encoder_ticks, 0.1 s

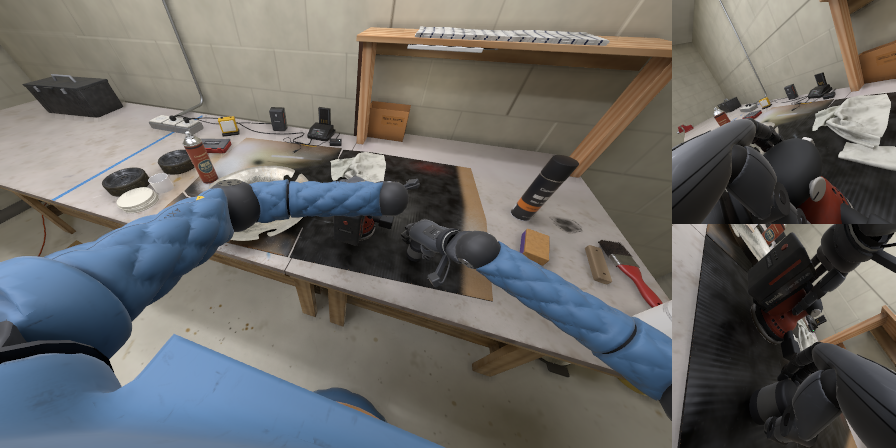R joints 54 31 -70 99 28 -51 14, 562 -73 52, 35 -9 -93, 62 77 15, 45, tips 17 16 124, 26 78 125, 6 77 125, -13 40 66. L joints 73 13 -85 81 17 -106 123, 622 125 121, 37 10 -92, -49 -82 -29, 92, tips 17 11 122, 28 -97 125, 6 -97 124, -17 -99 121. Torso joints 417. Camera 119 25 561, 65 22 -73, 31 -95 0
2664,2406,1253,3177,2370,1466,2212,45,17,16,124,26,78,125,6,77,125,-13,40,66,2878,2195,1080,2970,2245,842,3450,92,17,11,122,28,-97,125,6,-97,124,-17,-99,121,417

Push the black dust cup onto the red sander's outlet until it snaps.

2663,2406,1254,3176,2368,1467,2212,42,17,16,124,27,75,125,6,76,125,-13,40,66,2877,2195,1080,2970,2244,842,3450,76,17,1,124,28,-96,125,6,-85,124,-16,-87,121,417
